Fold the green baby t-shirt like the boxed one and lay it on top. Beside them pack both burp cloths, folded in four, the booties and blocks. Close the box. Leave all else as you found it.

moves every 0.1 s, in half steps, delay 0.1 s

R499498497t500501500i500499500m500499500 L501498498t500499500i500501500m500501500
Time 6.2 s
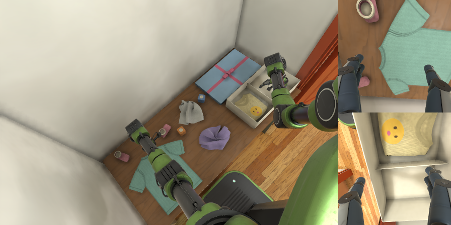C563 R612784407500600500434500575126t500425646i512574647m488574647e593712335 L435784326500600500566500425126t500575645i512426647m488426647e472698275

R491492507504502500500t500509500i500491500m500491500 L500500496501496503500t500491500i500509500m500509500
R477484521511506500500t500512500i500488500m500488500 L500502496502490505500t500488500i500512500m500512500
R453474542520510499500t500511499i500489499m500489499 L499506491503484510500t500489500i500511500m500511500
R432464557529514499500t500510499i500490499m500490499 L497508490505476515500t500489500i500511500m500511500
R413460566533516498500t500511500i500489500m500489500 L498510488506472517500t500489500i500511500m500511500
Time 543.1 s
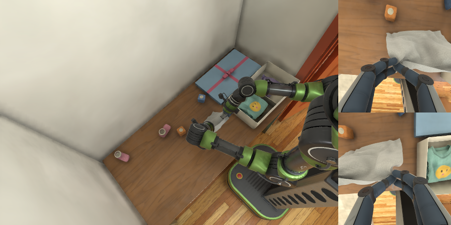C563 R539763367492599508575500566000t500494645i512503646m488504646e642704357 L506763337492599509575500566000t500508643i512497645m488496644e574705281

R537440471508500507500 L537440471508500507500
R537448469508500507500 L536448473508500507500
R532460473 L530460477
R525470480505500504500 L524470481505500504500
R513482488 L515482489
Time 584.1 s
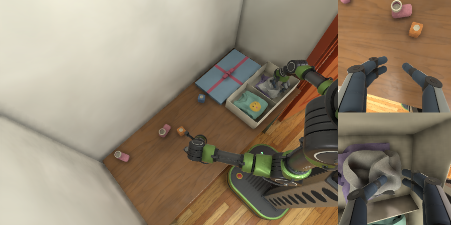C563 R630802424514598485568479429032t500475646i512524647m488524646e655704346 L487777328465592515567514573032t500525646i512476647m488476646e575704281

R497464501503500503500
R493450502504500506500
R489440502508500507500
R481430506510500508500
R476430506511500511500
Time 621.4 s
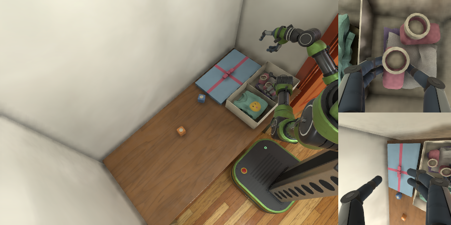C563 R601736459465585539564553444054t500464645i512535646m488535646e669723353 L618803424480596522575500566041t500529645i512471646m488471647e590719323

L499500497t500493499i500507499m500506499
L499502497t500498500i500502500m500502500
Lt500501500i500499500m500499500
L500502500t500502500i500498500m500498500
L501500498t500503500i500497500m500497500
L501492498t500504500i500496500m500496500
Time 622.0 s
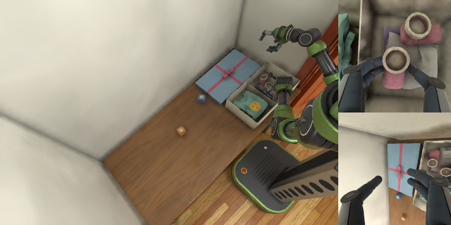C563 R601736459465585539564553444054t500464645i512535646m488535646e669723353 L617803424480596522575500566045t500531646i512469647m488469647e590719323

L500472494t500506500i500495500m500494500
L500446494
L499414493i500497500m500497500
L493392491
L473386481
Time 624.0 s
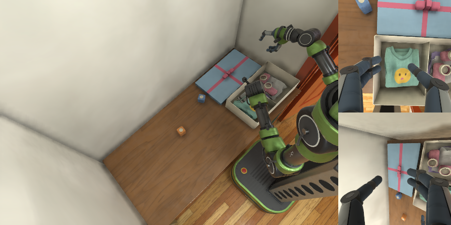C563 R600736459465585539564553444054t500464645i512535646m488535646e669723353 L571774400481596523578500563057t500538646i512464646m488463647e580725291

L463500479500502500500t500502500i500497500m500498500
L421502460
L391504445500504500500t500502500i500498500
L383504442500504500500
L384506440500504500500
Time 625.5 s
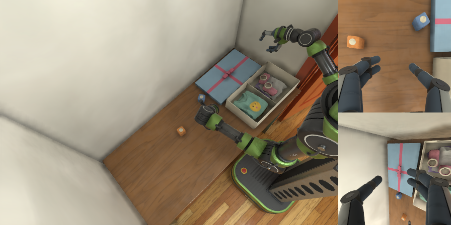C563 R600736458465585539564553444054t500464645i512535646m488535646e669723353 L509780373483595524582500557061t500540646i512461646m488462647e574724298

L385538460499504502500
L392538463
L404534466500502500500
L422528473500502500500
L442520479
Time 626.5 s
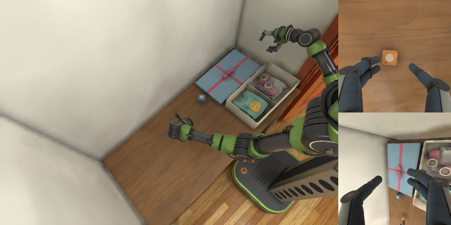C563 R600736458465585540564553444054t500464645i512535646m488535646e669723353 L477792362484596525584500554061t500540646i512461646m488462647e549718306

hold
hold
L502500501
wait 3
L492514499
L483530500
L478546502
L481552503
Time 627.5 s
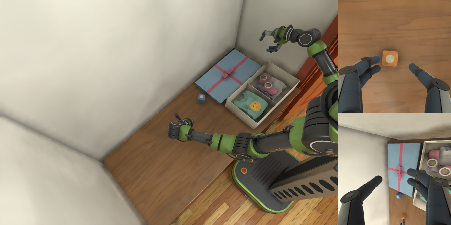C563 R600736458465585540564553444054t500464645i512535646m488535646e669723353 L475795363484596525584500554061t500540646i512461646m488462647e545717307

L488554502
L493552501
L498536499
L500518500
hold
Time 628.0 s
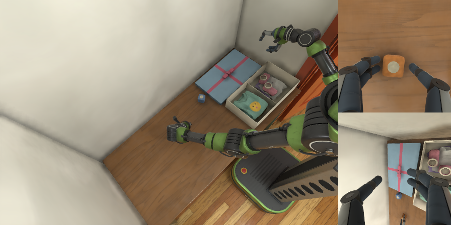C563 R600736458465585540564553444054t500464645i512535646m488535646e669723353 L473806363484596525584500554061t500540646i512461646m488462647e538713310

hold
hold
Lt500496500i500504500m500504500
Lt500495500i500505500m500505500
Lt500495500i500505500m500505500
Lt500495500i500505500m500505500
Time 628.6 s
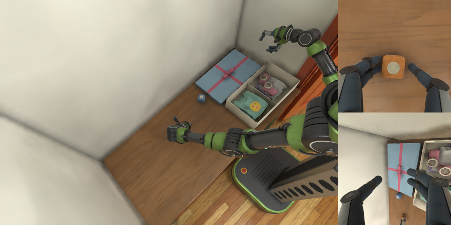C563 R600736458465585540564553444054t500464645i512535646m488535646e669723353 L473806363484596525584500554056t500537646i512464646m488464647e538713310

Lt500495500i500505500m500505500
Lt500495500i500505500m500505500
Lt500495500i500505500m500505500
Lt500494500i500505500m500505500
Lt500498500i500501500m500501500
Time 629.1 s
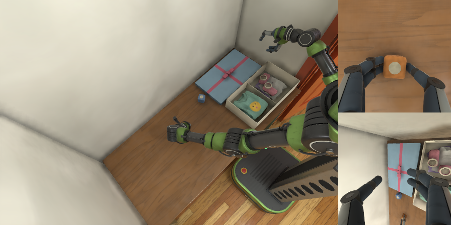C563 R600736458465585540564553444054t500464645i512535646m488535646e669723353 L473806363484596525584500554042t500530646i512471647m488471647e538713310

Lt500495498i500503499m500504499
Lt500491497i500506498m500507498
Lt500490497i500508498m500508498
Lt500490498m500509498
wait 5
L508476501
L519454501
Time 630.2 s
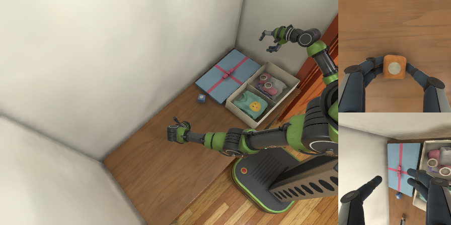C563 R600736458465585540564553444054t500464645i512535646m488535646e669723353 L473806363484596525584500554040t500529645i512471646m488471647e538713310

L535426503
L551410508
L568408514
L582418520499500497500
L597434526500498496500
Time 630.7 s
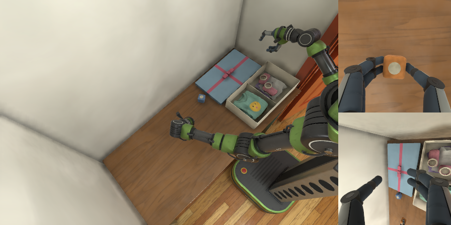C563 R600736458465585540564553444054t500464645i512535646m488535646e669723353 L480792365484596525584500554040t500529645i512471646m488471647e551719306

L604444531
L607454534501498496500
L608458537501498496500
L609464540502498494500
L610470542502498494500
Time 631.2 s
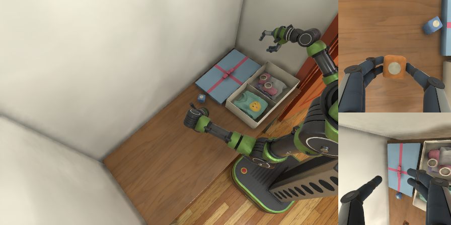C563 R600736458465585540564553444054t500464645i512535646m488535646e669723353 L502780371485596524583499556040t500529645i512471646m488471647e568723301

L610474542502498494500
L609478544501498496500
L609480544501496496500
L611484547
L611490547502498494500
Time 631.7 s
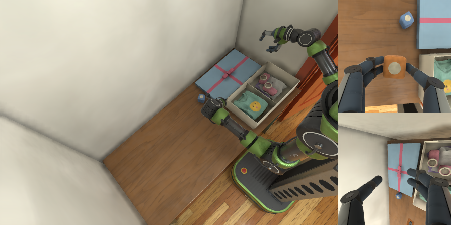C563 R600736458465585540564553444054t500464645i512535646m488535646e669723353 L525775381488596524582496557040t500529645i512471646m488471647e578725295

L611494547504498495500
L611496547504498495500
L611498547502496494500
L611500545502496494500
L611500545502496494500
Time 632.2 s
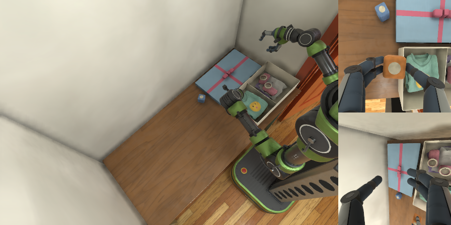C563 R600736458465585540564553444054t500464645i512535646m488535646e669723353 L549773391490596525580493559040t500529645i512471646m488471647e581725291

L611498545502498494500
L611498547502498494500
L611500547503498493500
L610500549503496493500
L609500550
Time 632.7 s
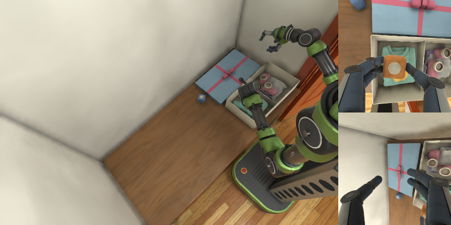C563 R600736458465585540564553444054t500464645i512535646m488535646e669723353 L573774401493596525579490561040t500529645i512471646m488471647e580725292

L608500552502496494500
L608500554502498494500
L606500558503498493500
L602500563502496494500
L599502566502496494500
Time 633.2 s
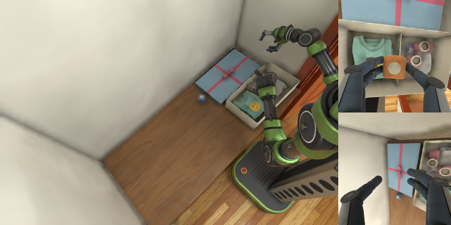C563 R600736458465585540564553444054t500464645i512535646m488535646e669723353 L596774413496596526577486563040t500529645i512471646m488471647e580724301

L595504570
L591510573
L588520576
L585534573
L570556561503500499500
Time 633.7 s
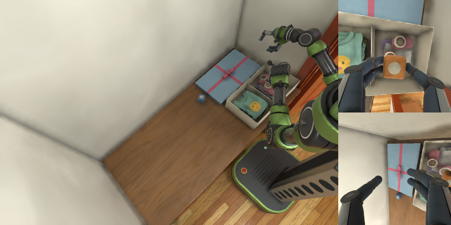C563 R600736459465585540564553444054t500464645i512535646m488535646e669723353 L617776429497596527575484564040t500529645i512471646m488471647e585721319

L555574546
L534588529
L516590515501500498500
L505578504
L500560500
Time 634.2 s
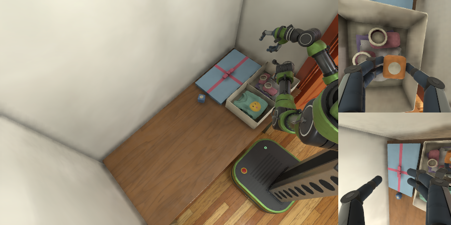C563 R601736459465585539564553444054t500464645i512535646m488535646e669723353 L628792439498596527575484564040t500529645i512471646m488471647e592714334

L499536497
hold
hold
L499498497
hold
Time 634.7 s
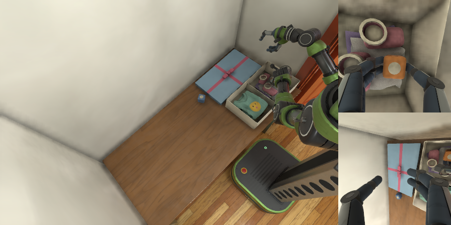C563 R601736459465585539564553444054t500464645i512535646m488535646e669723353 L628800439498596527575483564040t500529645i512471646m488471647e593712338

hold
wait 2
L499498497
hold
hold
L496500499
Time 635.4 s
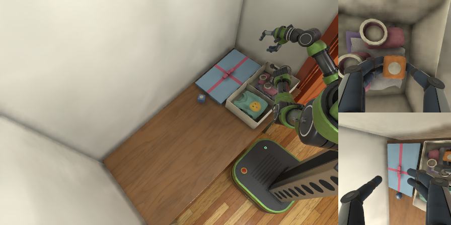C563 R601736459465585539564553444054t500464645i512535646m488535646e669723353 L628800439498596527575483564040t500529645i512471646m488471647e593712338

L496502500
L495504502
L495504502
hold
L498500499
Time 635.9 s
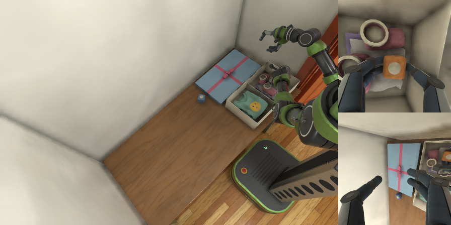C563 R601736459465585539564553444054t500464645i512535646m488535646e669723353 L627801440498596527575483564040t500529645i512471646m488471647e593711339

hold
hold
Lt500493499i500506499m500507498
Lt500498500i500502500m500502500
Lt500501500i500499500m500499500
Lt500502500i500498500m500498500
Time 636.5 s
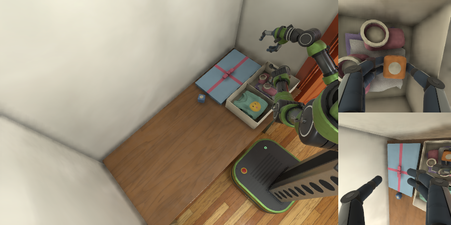C563 R601736459465585539564553444054t500464645i512535646m488535646e669723353 L627801440498596527575483564042t500530646i512471647m488471647e593711340

Lt500503500i500496500m500496500
Lt500504500i500495500m500495500
Lt500505500m500495500
hold
hold
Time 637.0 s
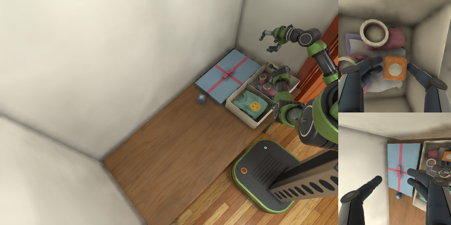C563 R601736459465585539564553444054t500464645i512535646m488535646e669723353 L627801440498596527575483564052t500535646i512466646m488466647e593711340

hold
hold
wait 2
L499496497
L501490498
L502472494
